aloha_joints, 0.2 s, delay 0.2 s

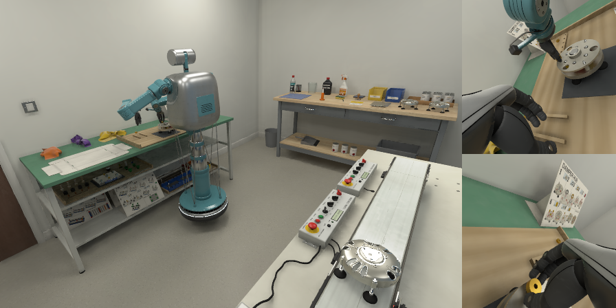R joints 65 -11 -86 54 31 -103 124, 497 7 105, 0 0 -100, 51 -86 0, 21, tips 13 27 124, 24 62 125, 6 63 125. L joints 26 61 -32 112 70 -58 -12, 432 276 165, 0 0 -100, -71 70 0, 34, tips 15 -22 124, 24 -71 125, 7 -71 125. Torso joints 411. Base. Camera -1534 1246 739, 62 -67 -41, -75 -66 -4
[0.451, 1.062, -0.555, 1.956, 1.224, -1.015, -0.209, 0.35, 0.015, -0.022, 0.124, 0.024, -0.071, 0.125, 0.007, -0.071, 0.125, 1.132, -0.199, -1.499, 0.940, 0.546, -1.797, 2.170, 0.22, 0.013, 0.027, 0.124, 0.024, 0.062, 0.125, 0.006, 0.063, 0.125, 0.411, 0.000, 0.000, 0.000]

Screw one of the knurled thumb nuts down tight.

[0.451, 1.062, -0.555, 1.957, 1.224, -1.015, -0.208, 0.35, 0.015, -0.022, 0.124, 0.024, -0.072, 0.126, 0.007, -0.071, 0.125, 1.132, -0.208, -1.497, 0.930, 0.549, -1.802, 2.170, 0.34, 0.014, 0.023, 0.124, 0.024, 0.069, 0.125, 0.006, 0.072, 0.124, 0.411, 0.000, 0.000, 0.000]
